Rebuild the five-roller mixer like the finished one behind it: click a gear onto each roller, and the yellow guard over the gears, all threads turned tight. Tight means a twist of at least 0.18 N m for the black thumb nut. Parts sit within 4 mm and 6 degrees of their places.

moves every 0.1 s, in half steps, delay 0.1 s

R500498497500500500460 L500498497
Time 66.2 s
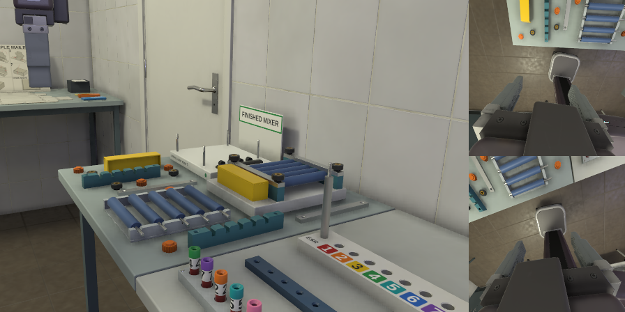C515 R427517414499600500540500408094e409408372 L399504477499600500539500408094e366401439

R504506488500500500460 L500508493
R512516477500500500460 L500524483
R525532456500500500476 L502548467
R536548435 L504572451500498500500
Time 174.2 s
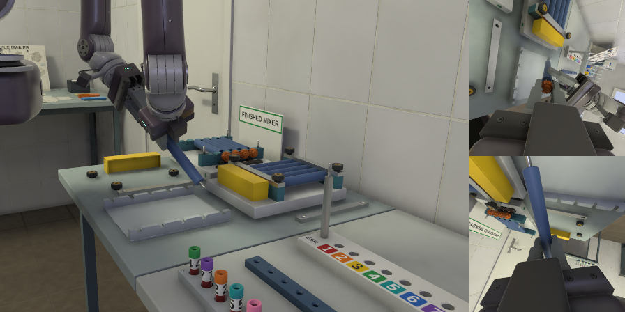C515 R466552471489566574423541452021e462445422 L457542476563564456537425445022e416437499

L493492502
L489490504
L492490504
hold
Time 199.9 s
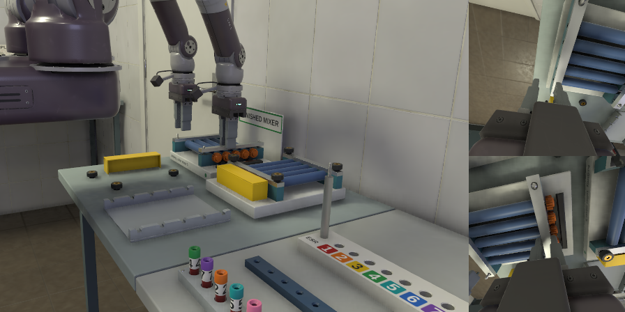C515 R496567526499600499553500415017e475460482 L463562560499600500552500415032e434448533

R500506497
hold
hold
R500498497500500500515
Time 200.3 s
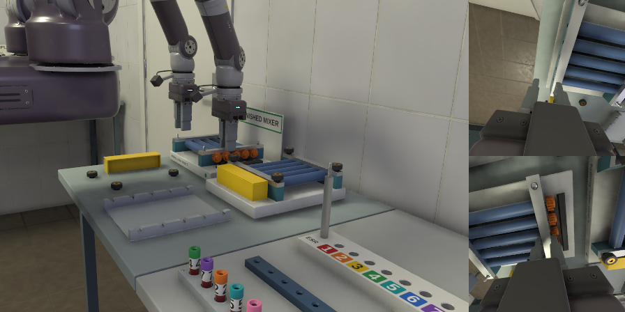C515 R496569526499600501553501415017e476461482 L463562560499600500552500415032e434448533

hold
hold
R500496497
hold
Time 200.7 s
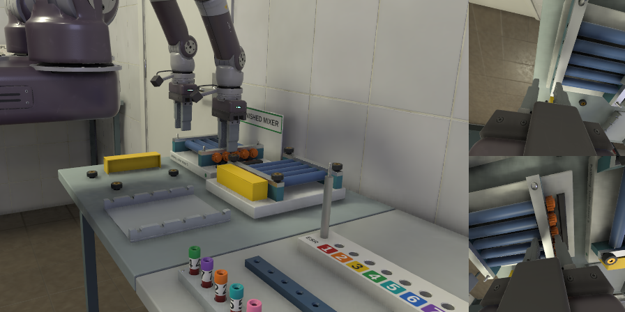C515 R497569526499600500553501415032e476461482 L463562560499600500552500415032e434448533

R500496497
hold
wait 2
R498478496 L493492490
R494458491500496500500 L487488478500500500518
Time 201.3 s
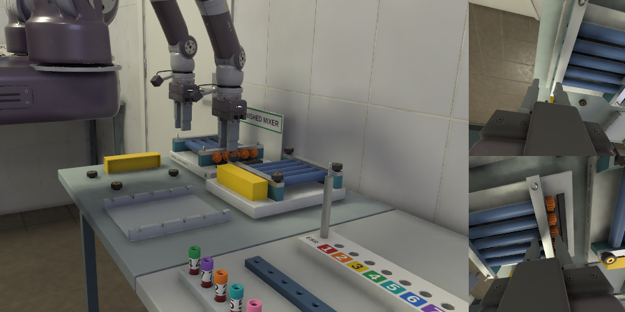C515 R497568526499600500553501415032e476461482 L463562560499600500552500415032e434448533

R485452479500480500500 L470490453500502500500
R473462465500462500500 L457494431
R457484444498438499500 L449498418500502500500
R445504427498418499507 L449504418500502500500e480482463
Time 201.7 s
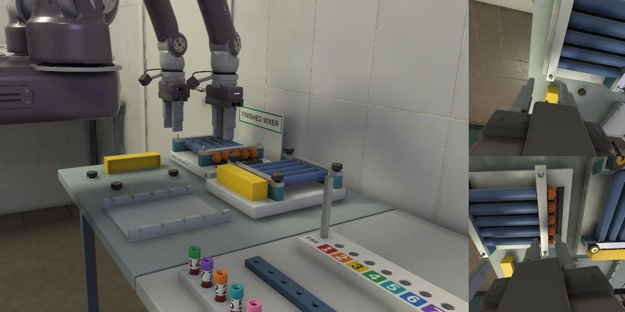C515 R491560519500600500574500433032e472449478 L454560547499600500551500414050e430442526

R439514415500406500500 L460524436500502500500e492504477
R437518411500400500500 L474542461
R437518411497400500500e479474495 L487546480
R437518414497402500500e478482499 L498540493e513534510
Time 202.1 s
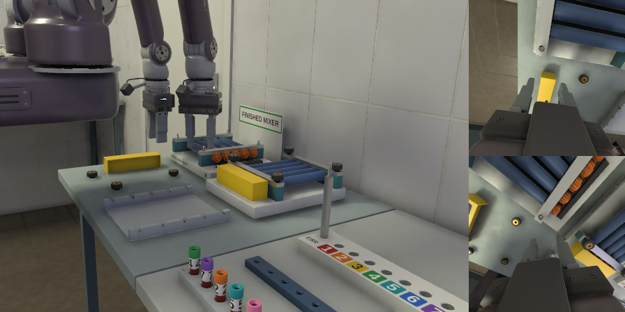C515 R479563502501600501600499491039e468443475 L448567538499600500550501413050e430444523

R439516418497408500500 L500524497
R444514424498416499500
R452512434498426499500
R460514446500442500500
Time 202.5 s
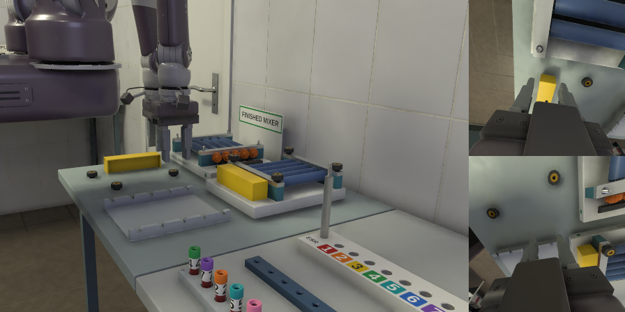C515 R467566486501600500584499555039e463440474 L448571537499600500550500414050e432448524

R469518455500454500500
R479528467497470500500
R489534482497486500500 L500500500500502500500
R496522492 L500500500
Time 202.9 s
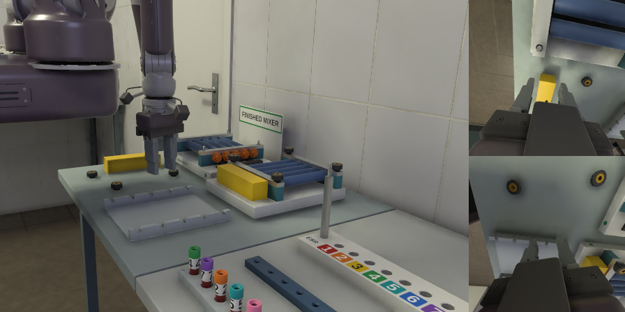C515 R461571478501600500563499577039e458444468 L448571537499600500550500413050e432448524

hold
hold
hold
B496500500
R500500497 B483500500
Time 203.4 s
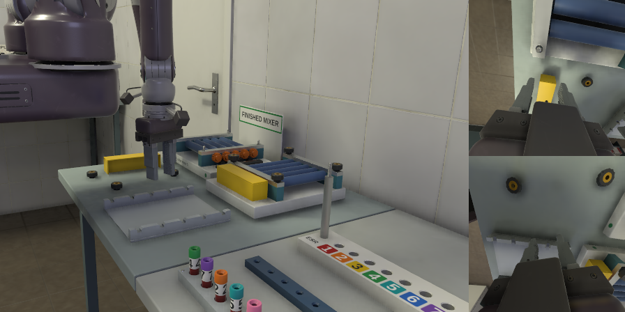C515 R461573478501600500563500578039e457447468 L448571537499600500550500413050e431448524

B469499500
B461499501
B463499501
B474499500
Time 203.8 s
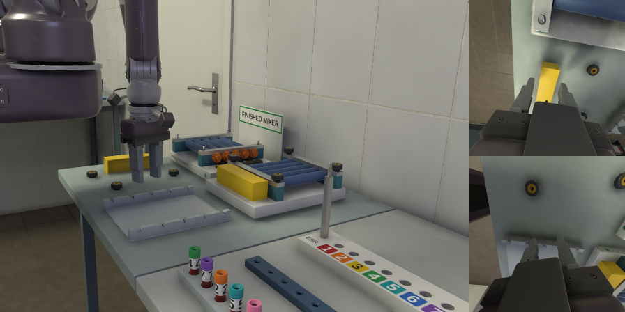C515 R451573472501600499563500578039e447447461 L438572531499600500550500413050e422448518

hold
hold
hold
hold
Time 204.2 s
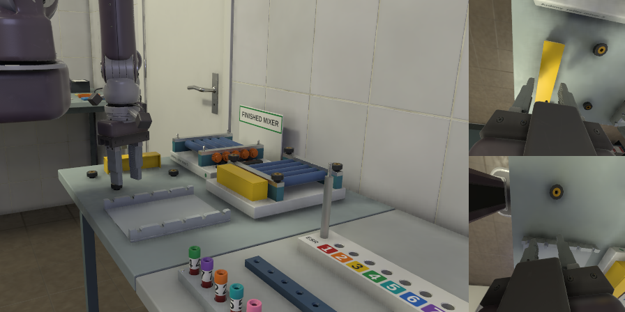C515 R446574468501600500563500578039e443447459 L433572528499600500550500413050e417448515

hold
hold
hold
hold
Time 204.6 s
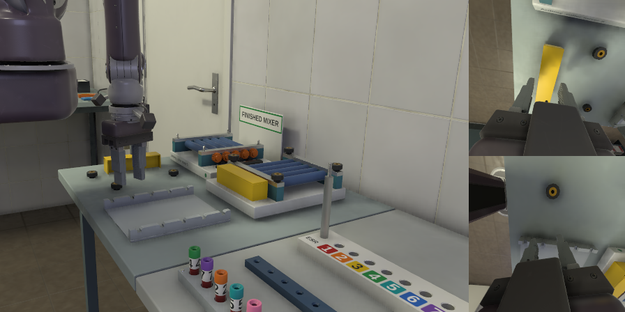C515 R446573468501600500563500578039e442447458 L433571528500600500550500413050e417448515

R503500500
hold
L500500497
L498506499
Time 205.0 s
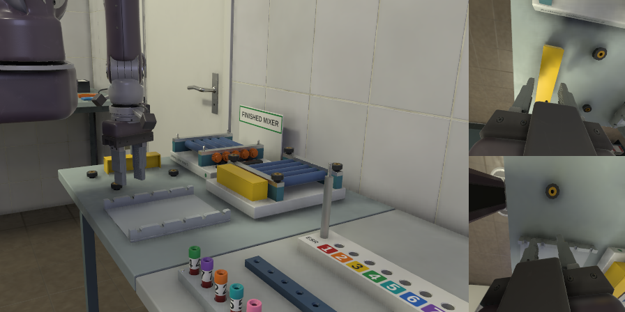C515 R446573468501600500563500578039e443447458 L433572528499600500550500413050e417448515

L500512500
R500500500 L503518500
L501518498
hold
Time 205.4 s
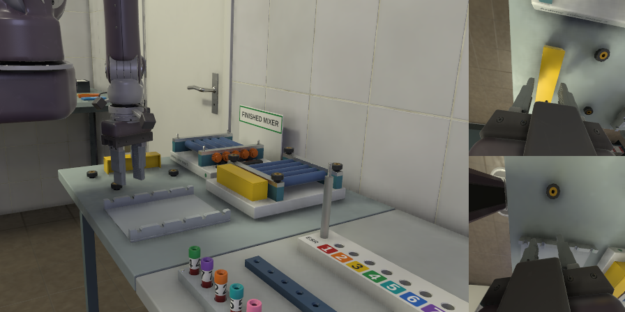C515 R446573468501600500563500578039e443447459 L433575528499600500550500413050e418452516

hold
L498496499500500500460
L500498497500500500460
L500500497500500500460
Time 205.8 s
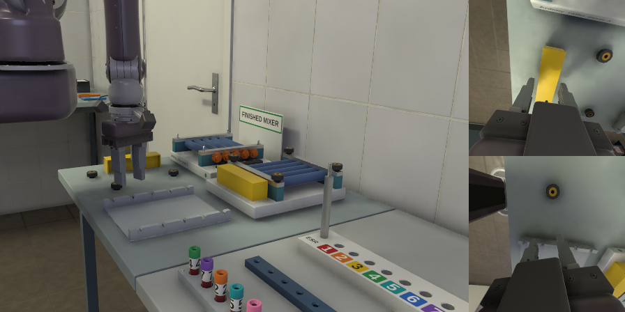C515 R446573468501600500563500578039e443447458 L433576528499600500550500413045e418452516

L500500497500500500490
L498500499500500500490
L498500499500500500490
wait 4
L500476497
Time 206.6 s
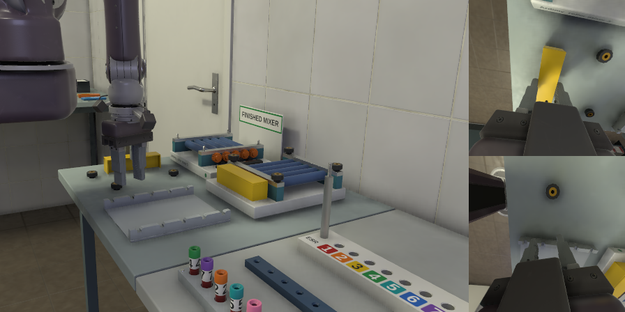C515 R446573468501600500563500578039e443447459 L433576528499600500550500413036e418452516

R501498498502500501500 L501450498
L505422496500506500500
L514408495500518500500
L532420494500540500500
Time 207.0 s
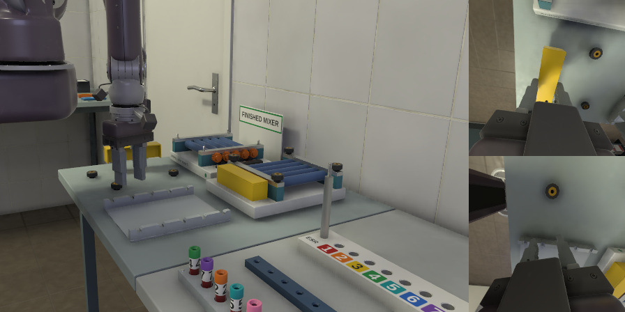C515 R446573468500600500563500578039e443447459 L434566528500600500548500412036e415444513

L550442492499564502500
L566468492499582502500
L576486491498594499500
L579492491500598497500
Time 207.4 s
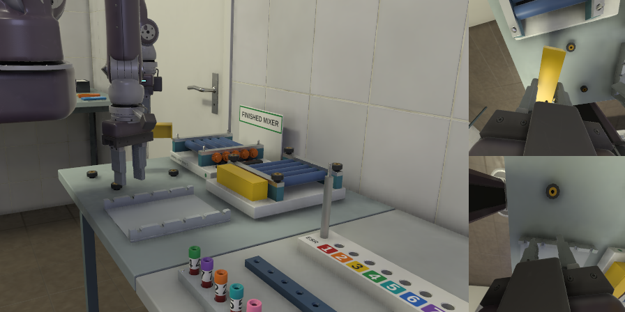C515 R446573468500600500563500578039e443447459 L446553527499600500497500400036e417437508

L579492491500598497500
L578492488501598498500
L578492488501600498500
L577490490500600497500
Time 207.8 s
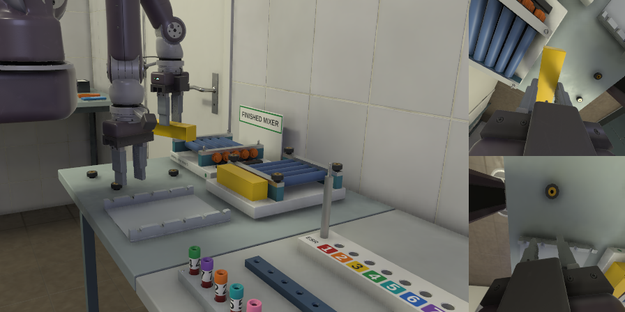C515 R446573468500600500563500578039e443447459 L463552525499600500429499429036e426441506

L577490490500598497500
L579492491501598498500
L576492491501598498500
L576492491500598497500
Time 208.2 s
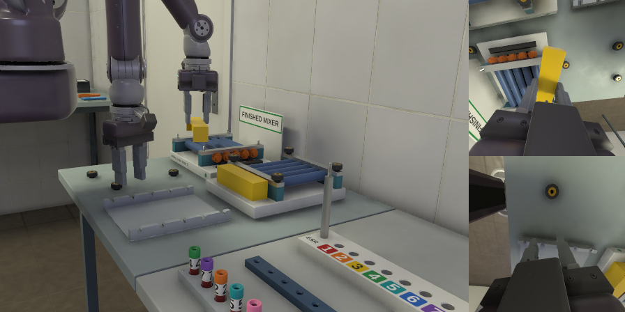C515 R446573468500600500563500578039e443447459 L481550523499600500400499497036e435447505

L576492491500598497500
L574492490501596498500
L570496489501590498500e541536498
L553514492500570497500
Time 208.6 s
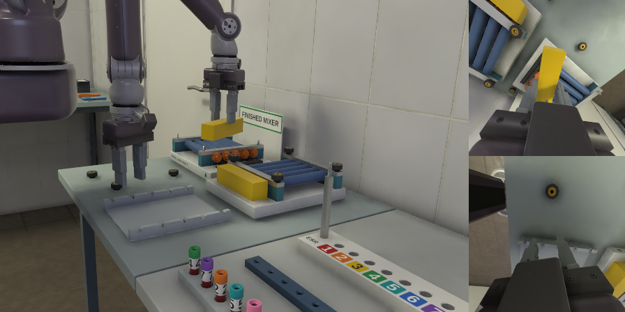C515 R446573468500600500563500578039e443447459 L497549521499600500424499565036e444455504

L536534495500548497500
L518544499501526498500
L506540499501510498500
L498524499
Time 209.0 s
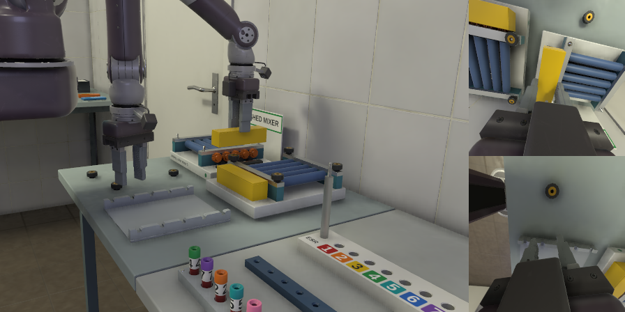C515 R446573468500600500563500578039e443447459 L504556521499600501448499585036e448464504

L498506499
hold
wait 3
R497500500
L496498499
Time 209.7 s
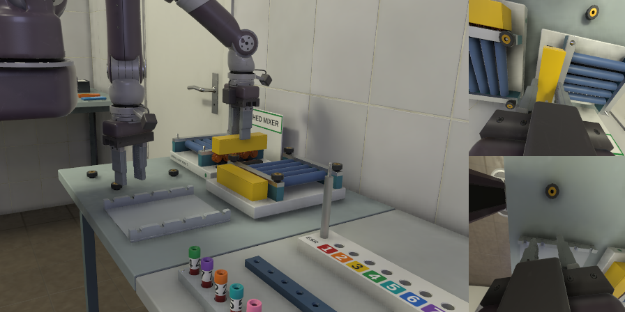C515 R446573468500600500563500578039e443447459 L504558521500600501448500586036e448465504

hold
hold
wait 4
L498500499
L497504498
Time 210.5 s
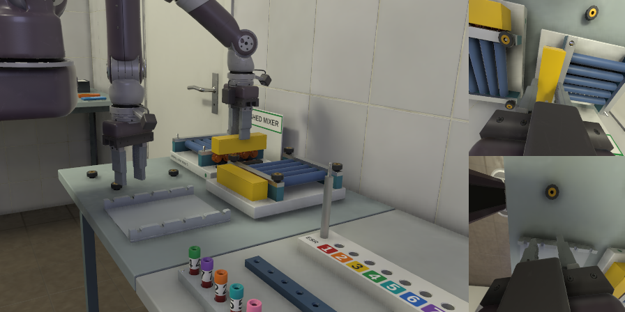C515 R446573468500600500563500578039e443447459 L504558521500600501448499585036e448465504

L497508498498500499500
L497508498
L497508498
L497510498
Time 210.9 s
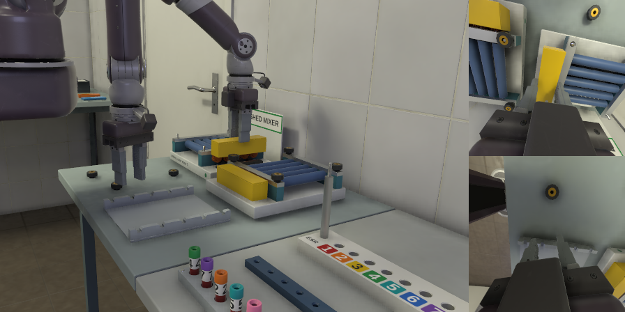C515 R446573469500600500563500578039e443447459 L504561521500600500448500585036e448466504

L498510499
L498508499
L498508499
L498510499
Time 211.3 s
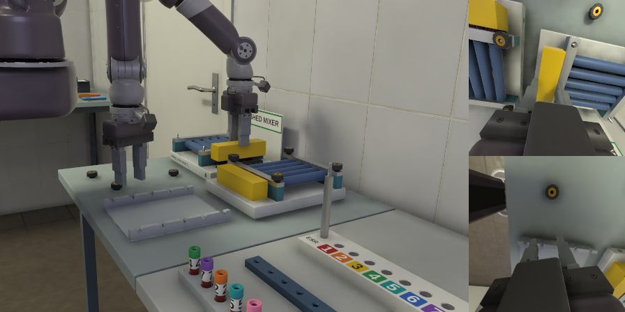C515 R446573468500600500563500578039e443447459 L504563521500600500448500585036e448467504

L498510499
L498508499
L498508499
L498508499
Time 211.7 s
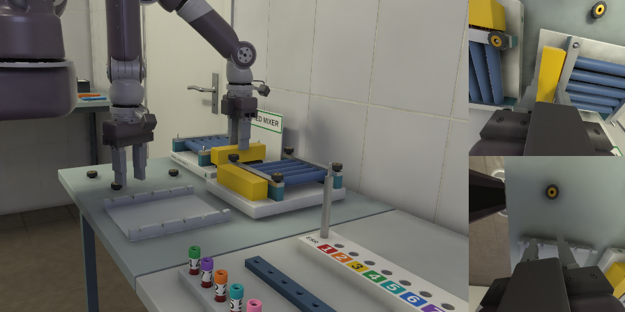C515 R446573468500600500563500578039e443447459 L504566521500600500448500585036e449470505

L497506498
hold
hold
L498498499500500500510
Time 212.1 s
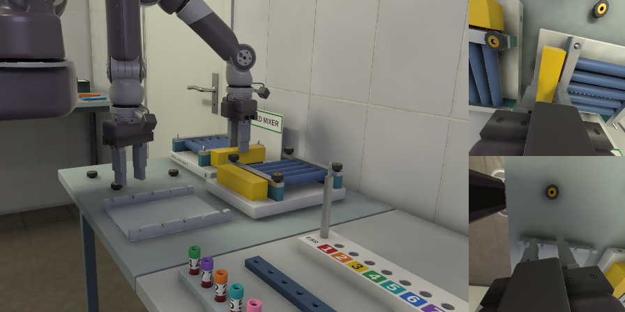C515 R446573468500600500563500578039e443447459 L504567521500600500448500586036e449470505

L498498499500500500507
hold
L500496497
hold
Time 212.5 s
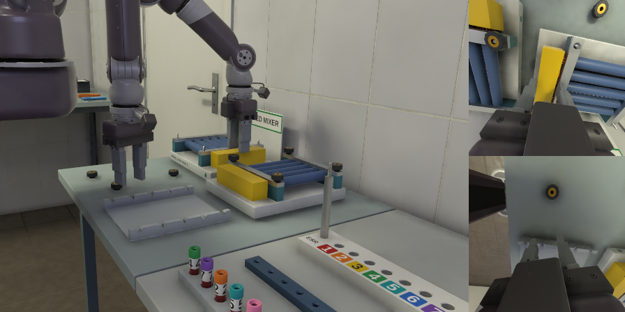C515 R446573468500600500563500578039e443447459 L504567521500600500448500586043e449470505

L498496499
hold
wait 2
L498494499500500500475
L500492500
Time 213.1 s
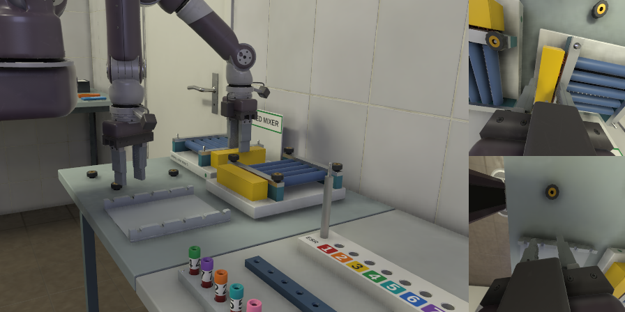C515 R446573468500600500563500578039e443447459 L504566521500600500448500586043e449470505

hold
L500500497
L500506497
L498510499
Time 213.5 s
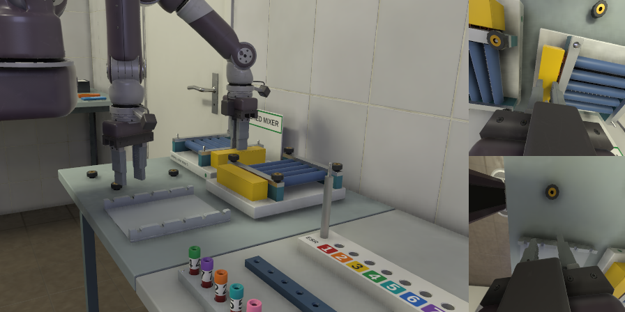C515 R446573468500600500563500578039e443447459 L504566521500600500448500586018e449470505

L498512499
L498516499
L498520499
L498524499
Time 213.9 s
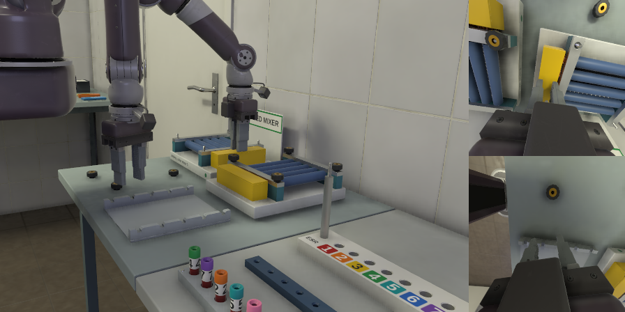C515 R446573468501600500563499578039e443447459 L504567521501600500448500586018e449471505

hold
hold
hold
L497506498
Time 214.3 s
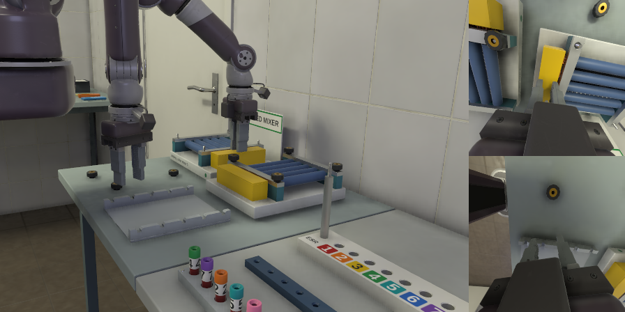C515 R446573468501600500563499578039e443447459 L504567521500600500448500586018e450472505

L496492499501496498500
L484490501502480494500
L470488503503462490500
L451490506505440486500
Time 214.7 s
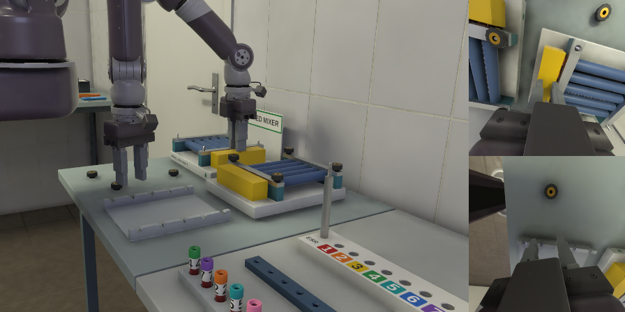C515 R446574469500600500563500578039e443447459 L502566521503600501440501580018e448468505

L438494509505422484500
L434498511503412480500
L432498512499406477500
L430498511497404478500
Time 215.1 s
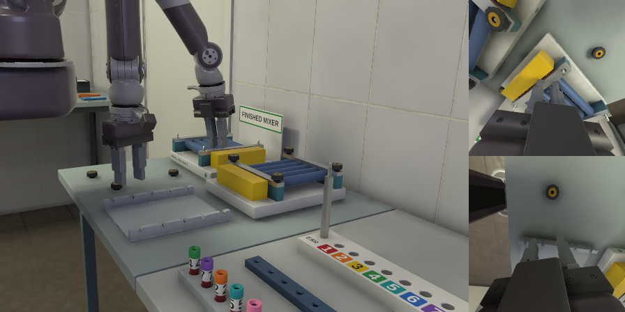C515 R446573468500600500563500578039e443447459 L487565524516598510404513524018e438454504

L427498511492404477500
L427496508491404476500
R496498502 L425496507486404475500
R487496515 L425498507482406477500
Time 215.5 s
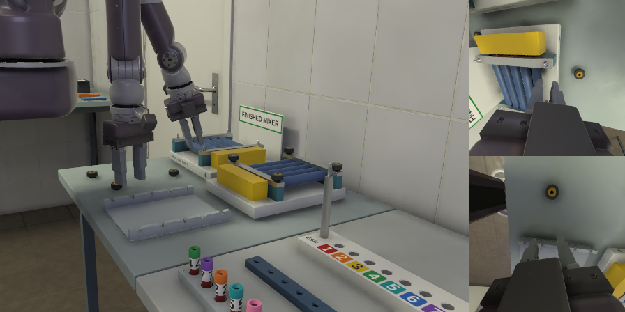C515 R446573469500600500563500578039e443447459 L474565526524596517412528462018e428451503

R477494531e490498513 L427500508481410479521e428506487
R474492538 L442500507485428484500e452502492
R474492535 L458500504487450490500e472498497
R476494532 L467500501489460494500e480496500
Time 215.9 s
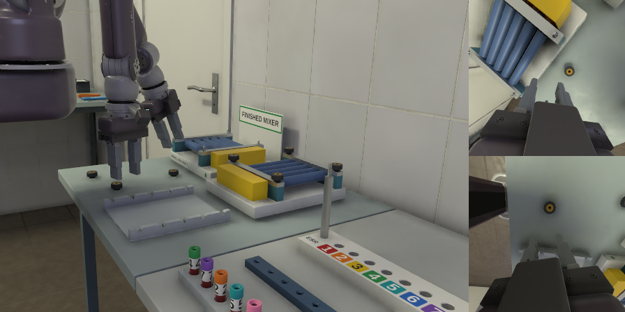C515 R442572475501600500563499578039e439446462 L460565528527594520454531417039e413452500

R477494535 L469500502489460494500e483496500
R475496534e484494553 L463498503489454492500e480492503
R472506534e487498585 L446498505484438488500e479486505
R472520531499498502500e485516561 L431502506477420488500e476484509
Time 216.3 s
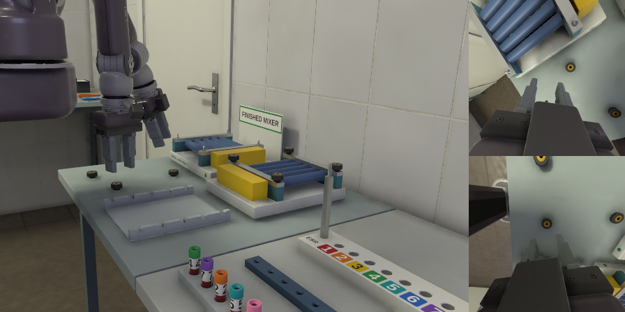C515 R437571483501600500563500578039e435446468 L452565528526594520486525404039e408451500

R480532520e488530536 L425500507472408487500e476482512
R492532507e497532518 L424500506473408490500e479482515
R498518499e501516506 L422500502473406493500e488478523
Re501504498 L422500502472406497500e495478531
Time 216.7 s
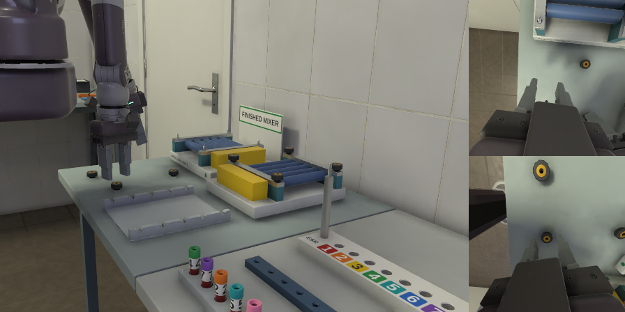C515 R433578487500600499562501578039e433452477 L433565530521596516559501420039e402446504

R500498500e498498496 L422500505474406501500e499478542
Re498500496 L421502506474406505500e500480547
Re501500496 L421502506475404507500e498484553
Re501500496 L424500506478406509500e492488554
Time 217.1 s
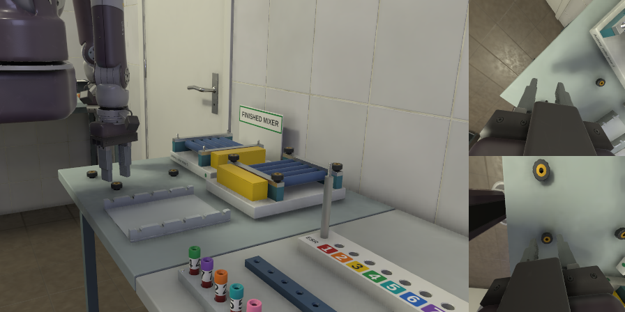C515 R433578487500600499562500578039e433452476 L417566531510599509597492479039e402441515

Re501500496 L429500505482414511500e489492552
Re501500496 L440500503484428511500e488496546
L462502501490452507500e489502532
Re500500500 L478504499494474505500e494506515
